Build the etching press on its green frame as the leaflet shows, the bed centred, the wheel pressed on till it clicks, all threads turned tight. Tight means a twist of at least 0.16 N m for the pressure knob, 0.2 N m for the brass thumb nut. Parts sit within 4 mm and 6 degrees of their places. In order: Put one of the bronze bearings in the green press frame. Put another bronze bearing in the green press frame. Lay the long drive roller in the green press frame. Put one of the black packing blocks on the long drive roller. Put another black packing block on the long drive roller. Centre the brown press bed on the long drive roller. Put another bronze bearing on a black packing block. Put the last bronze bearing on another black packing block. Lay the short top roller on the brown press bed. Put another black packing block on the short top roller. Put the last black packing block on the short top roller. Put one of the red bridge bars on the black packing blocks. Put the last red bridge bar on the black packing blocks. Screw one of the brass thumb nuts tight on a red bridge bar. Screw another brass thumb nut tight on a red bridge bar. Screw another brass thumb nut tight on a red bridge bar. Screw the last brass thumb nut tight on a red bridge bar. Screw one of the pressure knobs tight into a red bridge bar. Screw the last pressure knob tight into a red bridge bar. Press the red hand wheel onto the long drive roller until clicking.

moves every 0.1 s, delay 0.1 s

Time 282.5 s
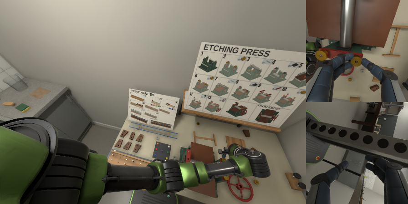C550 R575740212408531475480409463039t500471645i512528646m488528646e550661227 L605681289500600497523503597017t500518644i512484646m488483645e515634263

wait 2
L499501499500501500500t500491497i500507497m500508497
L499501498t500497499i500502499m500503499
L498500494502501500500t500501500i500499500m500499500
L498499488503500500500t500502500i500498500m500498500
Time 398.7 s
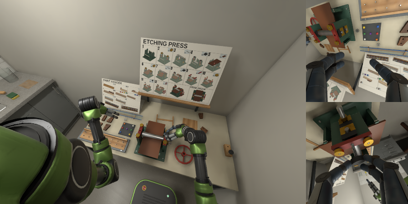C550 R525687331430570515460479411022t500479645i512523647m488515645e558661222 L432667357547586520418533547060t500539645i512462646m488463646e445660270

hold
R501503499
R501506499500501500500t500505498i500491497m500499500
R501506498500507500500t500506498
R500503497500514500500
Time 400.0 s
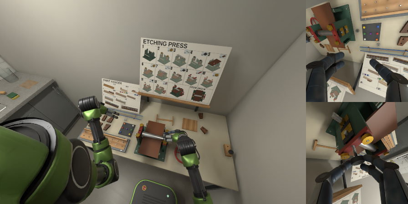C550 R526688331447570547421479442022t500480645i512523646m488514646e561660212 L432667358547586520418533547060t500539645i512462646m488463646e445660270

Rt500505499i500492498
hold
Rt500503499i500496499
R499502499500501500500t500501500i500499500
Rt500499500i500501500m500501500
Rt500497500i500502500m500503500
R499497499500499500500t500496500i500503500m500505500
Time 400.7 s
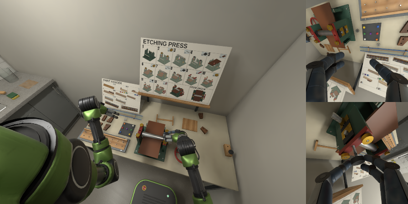C550 R526688331447570548421479443024t500479645i512524647m488515645e561660212 L432667358547586520418533547060t500539645i512462646m488463646e445660270

R500488499500499499500t500492500i500508500m500512501
R500482499500497496500t500490500i500509500m500516501
R500482499500494490500i500504500m500512501
R499487499499488483500t500496500i500501500m500506501
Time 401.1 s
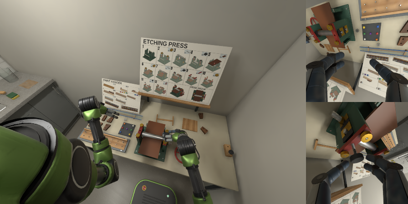C550 R526686331448571547421480442041t500471645i512531647m488526646e561660212 L432667357547586520418533547060t500539645i512462646m488463646e445660270

R499491500497482475500
R498494500495476470500
R498496500493473468500
R498497500490470468500
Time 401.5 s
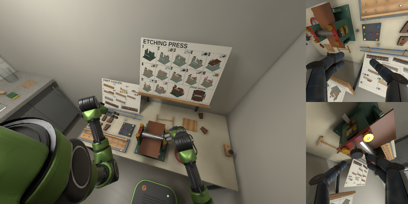C550 R526683331459583537429496429048t500467645i512532647m488532647e560661219 L432667357547586520418533547060t500539645i512462646m488463646e445660270

R498498500488468469500
R498499500487468471500
R498500500487470475500
R499502500488475480500
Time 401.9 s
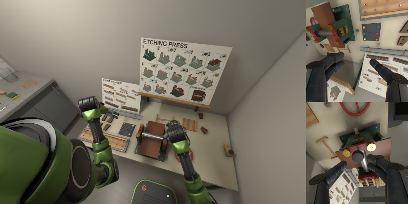C550 R525682331482597515459507409048t500467645i512532647m488532647e556661231 L432667357547586520418533547060t500539645i512462646m488463646e446660270

R499505500490482486500
R500506499494489492500
R501504499497496496500
R501501498499501499500
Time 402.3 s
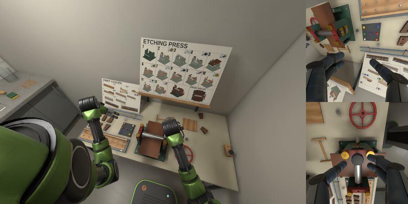C550 R525684331499600501482501402048t500467645i512532647m488532647e553660238 L432667357547586520418533547060t500539645i512462646m488463646e446660269

R501500498500504500500
R500500499500504500500
hold
R500499499
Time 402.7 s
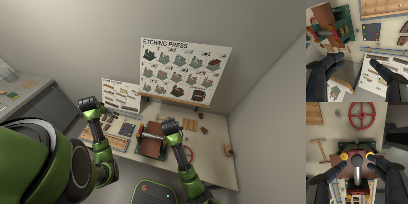C550 R525685331500600500480500402048t500467645i512532647m488532647e552660239 L432667357547586520418533547060t500539645i512462646m488463646e445660269

hold
hold
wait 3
R501506499t500502500i500499500m500499500
R500512498t500507499i500494499m500494499
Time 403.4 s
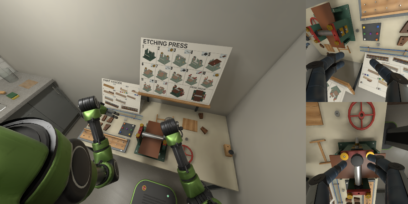C550 R525684331500600500479500402048t500467645i512532647m488532647e552660239 L432667357547586520418533547060t500539645i512462646m488463646e446660269

R499512494t500502500i500498500m500498500
R500507488t500508498i500493499m500493499
R511502480t500499500i500499500m500500501
R524500478t500499501
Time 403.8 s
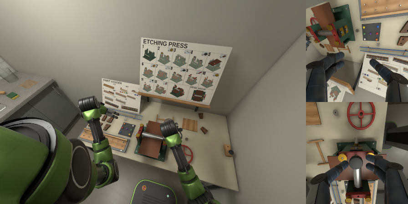C550 R525688330500600500479500402039t500472645i512528646m488528646e553660237 L432667357547586520418533547060t500539645i512462646m488463646e446660269

R533500498
R530500522m500501500
R504499528
R473500520
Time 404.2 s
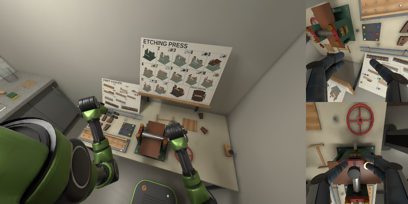C550 R533688329500600500479500402041t500470646i512528646m488528647e555661234 L432667357547586520418533547060t500539645i512462646m488463646e445660270

R450500516
R444499515
R458499494m500493499
R479499470
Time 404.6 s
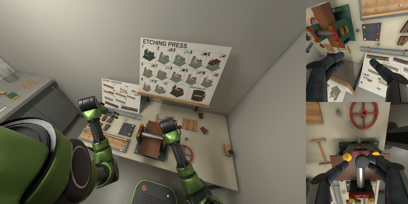C550 R522688335501600499479499402046t500471646i512536647m488531647e550659243 L432667357547586520418533547060t500539645i512462646m488463646e445660270

R508500467m500499500
R531499478i500499500
R542499485
R544500485
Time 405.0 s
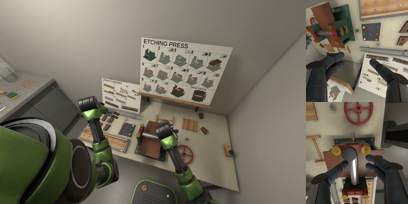C550 R521688328500600500479500402041t500470646i512529646m488528647e553660237 L433667357547586520418534547060t500539645i512462646m488463646e446660269

R542501502t500506499
R532500524t500508498
R503499529t500503499
R471499519t500501500
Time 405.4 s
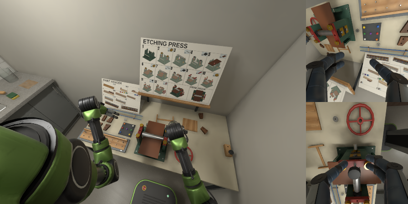C550 R533688329500600500479500402041t500470646i512529646m488528647e555661234 L432667357547586520418533547060t500539645i512462646m488463646e445660270

R449500515t500499501
R444499515t500499500
R459499494m500494499
R479499470i500492499
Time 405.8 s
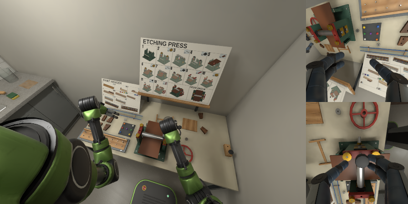C550 R522688335501600499479499402045t500471646i512535647m488531647e550659243 L432667357547586520418533547060t500539645i512462646m488463646e445660270

R508500466
R531500478i500499500
R543499485
R544500486
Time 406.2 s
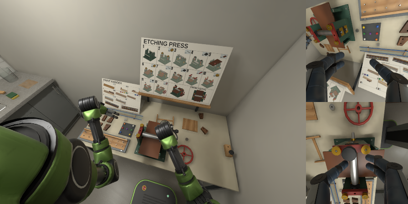C550 R520688328500600500479500402041t500470645i512528646m488528647e553660236 L433667357547586520418534547060t500539645i512462646m488463646e446660269

R542501502t500507499
R532500524t500508499
R503499528t500503500
R471499519t500500501
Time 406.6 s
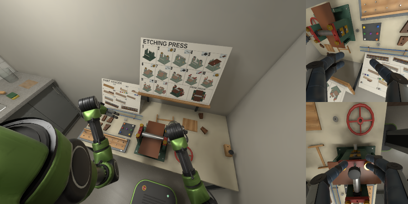C550 R533688329500600500479500402041t500471645i512528646m488528647e555661234 L432667357547586520418533547060t500539645i512462646m488463646e445660270

R449500515t500499500
R444499515t500499500m500498500
R459499495m500494499
R479499471i500493499
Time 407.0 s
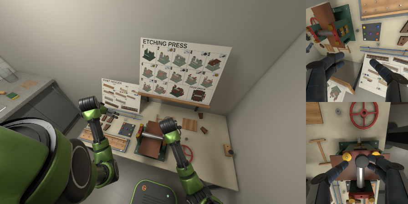C550 R522688335501600499479499402045t500471645i512535647m488530647e550659243 L432667357547586520418533547060t500539645i512462646m488463646e445660270

R508500467m500499500
R530500478
R542499484
R544500485
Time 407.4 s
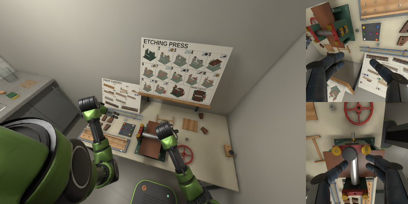C550 R521688328500600500479500402041t500470645i512529646m488528647e553660236 L433667357547586520418534547060t500539645i512462646m488463646e446660269

R542501502t500506499
R532500524t500508499
R503499529t500503500
R471499519
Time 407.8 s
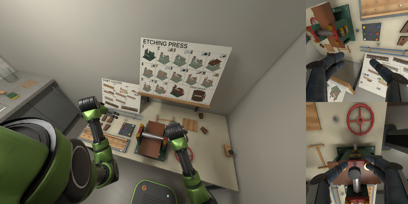C550 R533688329500600500479500402041t500470645i512528646m488528647e555661234 L432667357547586520418533547060t500539645i512462646m488463646e445660270

R449500515t500499500
R444499515
R459499495m500494499
R479499471
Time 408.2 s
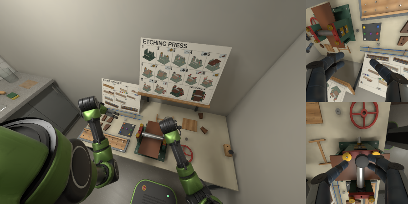C550 R522688335501600499479499402045t500471645i512535647m488530647e550659243 L432667357547586520418533547060t500539645i512462646m488463646e445660270

R508500466i500496500
R530500478i500499500
R542499484
R544500485
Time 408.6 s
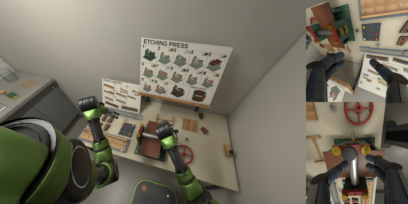C550 R521688328500600500479500402041t500470645i512528647m488528646e553660236 L433667357547586520418534547060t500539645i512462646m488463646e446660269

R542501502t500506499
R532500524t500508499
R503499529t500503500
R471499519
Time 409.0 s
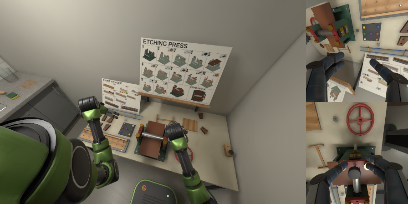C550 R533688329500600500479500402041t500470645i512528647m488528646e555661234 L432667357547586520418533547060t500539645i512462646m488463646e445660270

R449500515t500499500
R444499515m500498500
R459499495m500494499
R479499471i500493499
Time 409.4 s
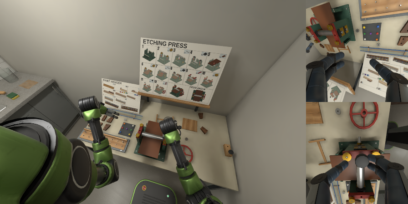C550 R522689335501600499479499402045t500470645i512535647m488530647e550659243 L432667357547586520418533547060t500539645i512462646m488463646e445660270

R508500466m500499500
R531500478
R543499484
R544500485
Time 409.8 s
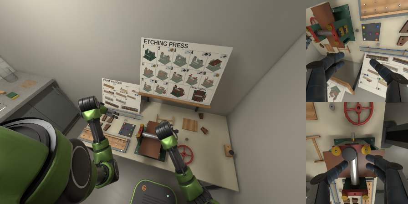C550 R521688328500600500479500402042t500470645i512529646m488528646e553660236 L433667357547586520418534547060t500539645i512462646m488463646e446660269

R541501502t500507499
R531500524t500508499
R503499529t500503500
R472499519t500500501
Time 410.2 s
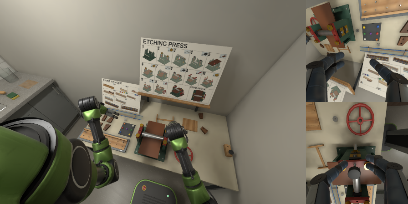C550 R533689329500600500479500402041t500471645i512528646m488528647e555661234 L432667357547586520418533547060t500539645i512462646m488463646e445660270

R450500515t500499500
R444499515m500498500
R458499495m500494499
R478499471
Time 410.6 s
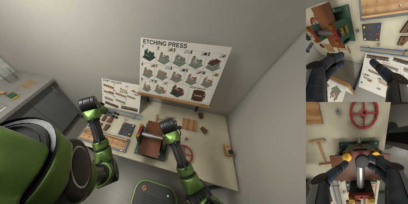C550 R522689335501600499479499402045t500471645i512535647m488531647e550659243 L432667357547586520418533547060t500539645i512462646m488463646e445660270

R508500467m500499500
R531500478
R543499484
R544500485
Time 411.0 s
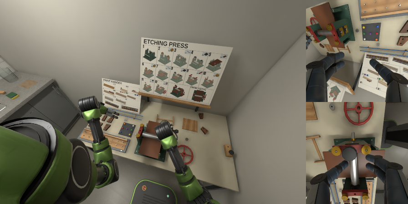C550 R521689328500600500479500402041t500470645i512529646m488528647e553660236 L433667357547586520418534547060t500539645i512462646m488463646e446660269

R541501502t500506500
R535500525t500508499
R524499531t500503500
R512499522t500501500
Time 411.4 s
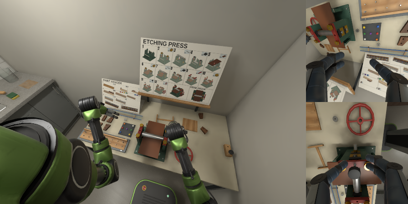C550 R533689329500600500479500402041t500470646i512528646m488528647e555661234 L432667357547586520418533547060t500539645i512462646m488463646e445660270

R504500509t500499500
hold
hold
hold
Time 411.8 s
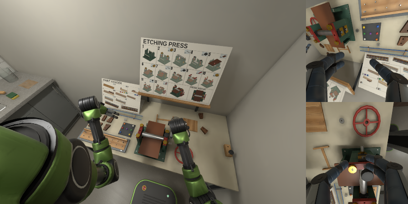C551 R536689334500600500479500402041t500471645i512528646m488528647e554660237 L432667357547586520418533547060t500539645i512462646m488463646e446660269

hold
R480500496
R459500496
R443500505
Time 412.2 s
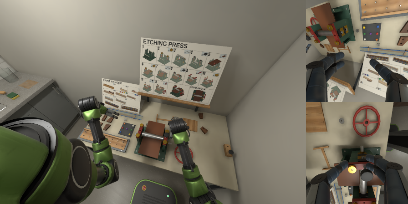C550 R535689334500600500479500402041t500470645i512528646m488528647e554660238 L432667357547586520418533547060t500539645i512462646m488463646e445660270

R441499513
R458499495m500493499
R479499472m500497499
R508500467m500499500
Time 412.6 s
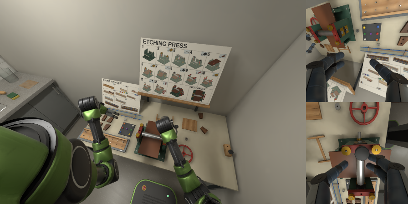C550 R518689336501600500479500402043t500470645i512532647m488529647e549659244 L432667358547586520418533547060t500539645i512462646m488463646e445660270

R531499478m500501500
R543499484
R544499485
R541501502t500507499
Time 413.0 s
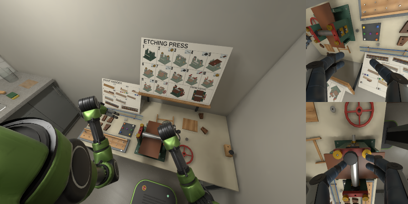C550 R524688328500600501479501402047t500464646i512528646m488528647e554661235 L433667357547586520418533547060t500539645i512462646m488463646e446660269

R531500525t500508499
R503499529t500503500
R472499519t500500501
R450500515t500499500
